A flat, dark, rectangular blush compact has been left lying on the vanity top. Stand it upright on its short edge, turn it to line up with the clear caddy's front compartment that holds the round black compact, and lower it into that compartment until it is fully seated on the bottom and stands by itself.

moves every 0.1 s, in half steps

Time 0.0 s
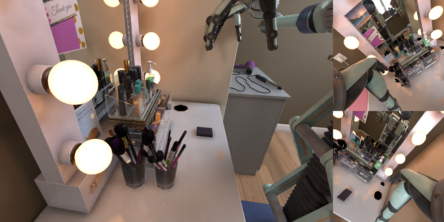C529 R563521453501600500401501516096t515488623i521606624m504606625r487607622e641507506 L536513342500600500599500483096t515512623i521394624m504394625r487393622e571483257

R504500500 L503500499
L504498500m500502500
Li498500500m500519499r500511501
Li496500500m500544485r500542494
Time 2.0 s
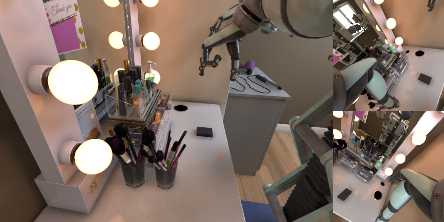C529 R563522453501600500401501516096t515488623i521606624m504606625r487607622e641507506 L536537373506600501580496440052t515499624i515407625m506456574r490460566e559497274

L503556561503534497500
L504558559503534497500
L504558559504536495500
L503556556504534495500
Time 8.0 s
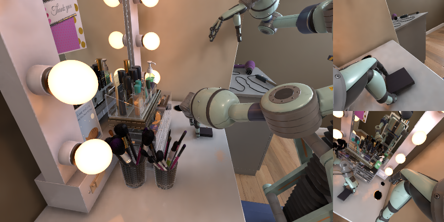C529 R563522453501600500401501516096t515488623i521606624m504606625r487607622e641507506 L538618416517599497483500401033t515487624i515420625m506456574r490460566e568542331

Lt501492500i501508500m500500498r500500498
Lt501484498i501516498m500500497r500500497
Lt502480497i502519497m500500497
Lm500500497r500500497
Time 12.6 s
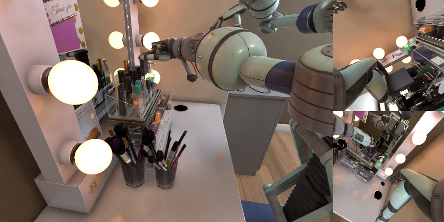C529 R563522453501600500401501516096t515488623i521606624m504606625r487607622e641507506 L482532407403518515484501401031t514485624i515422625m506455563r490457556e555517299

L503500499499500502500
L500510500499502502500
L497522501
L500532500500502500500
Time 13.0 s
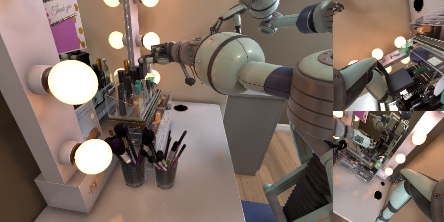C529 R563522453501600500401501516096t515488623i521606624m504606625r487607622e641507506 L481536408403517516483500401031t514485624i515422625m506455563r490457556e556519300

L503538499
L503538499
L504538500
L504538500
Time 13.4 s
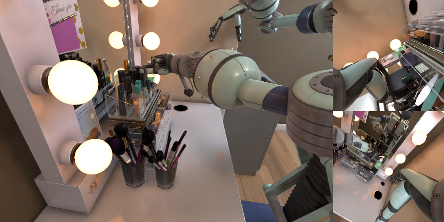C529 R563522453501600500401501516096t515488623i521606624m504606625r487607622e641507506 L481545408403517517483500401031t514485624i515422625m506455563r490457556e558526301

L503538499
L503536499
L504534500
L504526500
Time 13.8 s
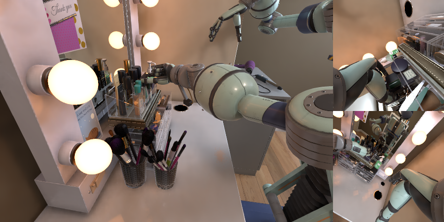C529 R563522453501600500401501516096t515488623i521606624m504606625r487607622e641507506 L481553408403517517483500401031t514485624i515422625m506455563r490457556e560533302

L503518497
L503508497
hold
Lt503479497
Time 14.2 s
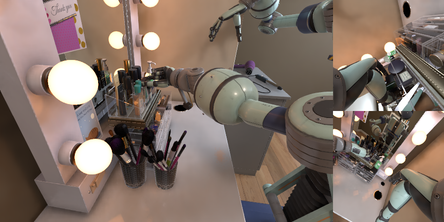C529 R563522453501600500401501516096t515488623i521606624m504606625r487607622e641507506 L481555408403517517483500401031t514485624i515422625m506455563r490457556e561535303

hold
hold
hold
hold
L503494499t500479496
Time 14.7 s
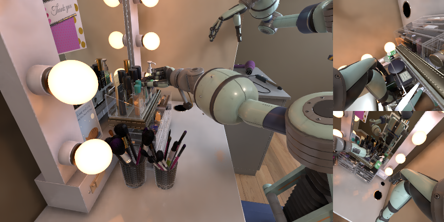C529 R563522453501600500401501516096t515488623i521606624m504606625r487607622e641507506 L481555408403517517483500401031t516485625i515422625m506455563r490457556e561535303

hold
hold
hold
L503498497
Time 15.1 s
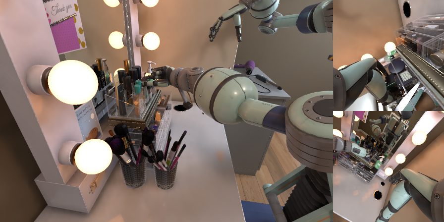C529 R563522453501600500401501516096t515488623i521606624m504606625r487607622e641507506 L481555408403517517483500401031t515485624i515422625m506455563r490457556e561535303

L503500497
L504502500
L504502500
L504502500
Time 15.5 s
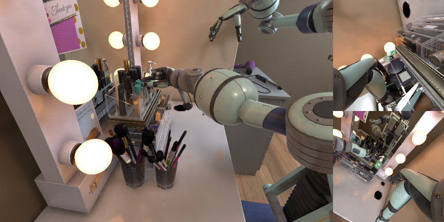C529 R563522453501600500401501516096t515488623i521606624m504606625r487607622e641507506 L481556408403517517483500401031t515485624i515422625m506455563r490457556e562535303

L503502499
L503502499
L503504499
R504500500 L503496497
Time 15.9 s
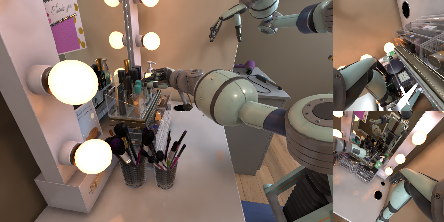C529 R563522453501600500401501516096t515488623i521606624m504606625r487607622e641507506 L481556408403517517483500401031t513485624i515422625m506455563r490457556e562536303

hold
L503496499
hold
hold
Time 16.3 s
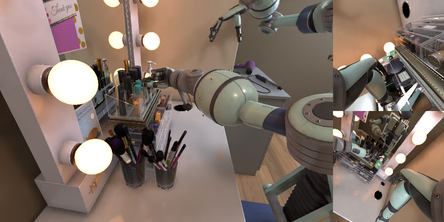C529 R563522453501600500401501516096t515488623i521606624m504606625r487607622e642507506 L481556408403517517483500401031t514485624i515422625m506455563r490457556e562536303

hold
L504498500t502482497i502518497
Lt501493499i501508499
Lt500501500i499500500
Li500499500
R503498499 Li500499500
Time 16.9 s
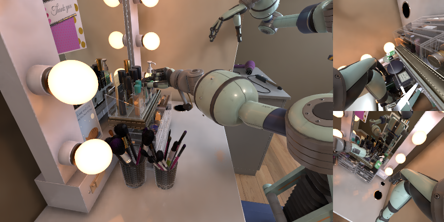C529 R563522453501600500401501516096t515488623i521606624m504606625r487607622e642507506 L481556408403517517483500401034t514487624i515420625m506455563r490457556e562536303

Lt501500500i500499500
Lt500502500i500498500
Lt500506500i500494500m500501502r500501502
Lm500501506r500501505
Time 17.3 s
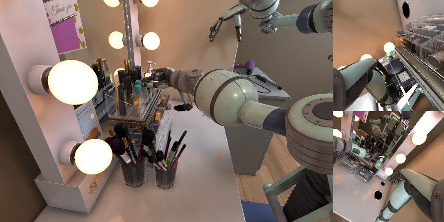C529 R563522453501600500401501516096t515488623i521606624m504606625r487607622e641507506 L481556408403517517483500401040t514491624i515416626m506456564r490458557e562536303

Lt501504500m500500507r500503506
L503496499t501501500i500499500m500500506r500502506
L507484499m500500506r500501505
L516466499
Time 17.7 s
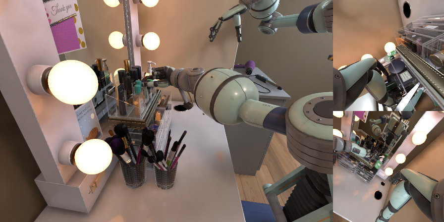C529 R563522453501600500401501516096t515488623i521606624m504606625r487607622e641507506 L482554408403517517483500401043t515493624i515414626m506456572r490460564e561535302

L534448493
L555436490m500500501r500500501
L569438488
L578446487
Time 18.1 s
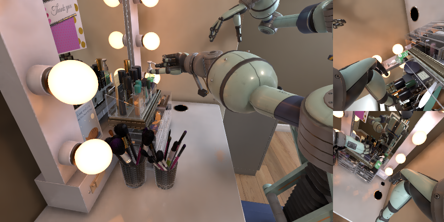C529 R563522453501600500401501516096t515488623i521606624m504606625r487607622e641507506 L494541405403517517483500401043t515493624i515414626m506456574r490460566e559529295

L576460488
L566470491e497484488
L552478493498500499500e497488492
L538484493e499496497
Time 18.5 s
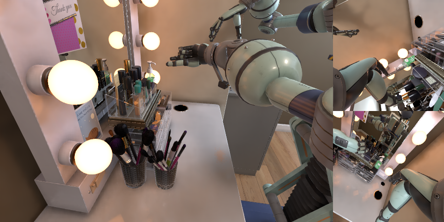C529 R563522453501600500401501516096t515488623i521606624m504606625r487607622e641507506 L506535403403518517483500402043t515493624i515414626m506456574r490460566e559526290

L524494496e499500502
hold
hold
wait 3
L504498502
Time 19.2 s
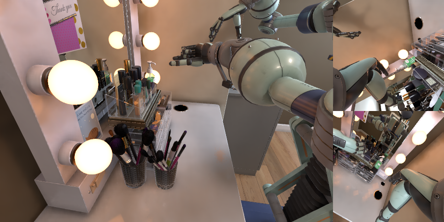C529 R563522453501600500401501516096t515488623i521606624m504606625r487607622e641507506 L508535403403518517483500401043t515493624i515414626m506456574r490460566e559526290

hold
hold
hold
hold
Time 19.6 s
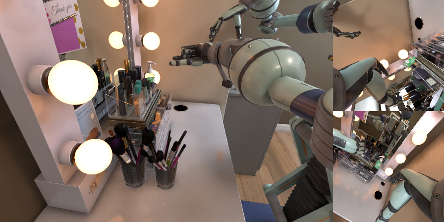C529 R563522453501600500401501516096t515488623i521606624m504606625r487607622e641507506 L508535403403518517483500401043t515493624i515414626m506456574r490460566e559526290

hold
hold
hold
hold
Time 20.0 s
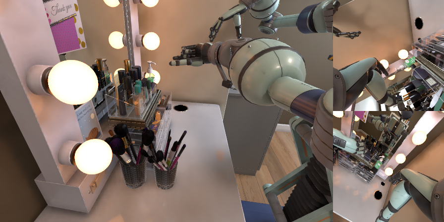C529 R563522453501600500401501516096t515488623i521606624m504606625r487607622e641507506 L508535403403518517483500401043t515493624i515414626m506456574r490460566e559526290

done
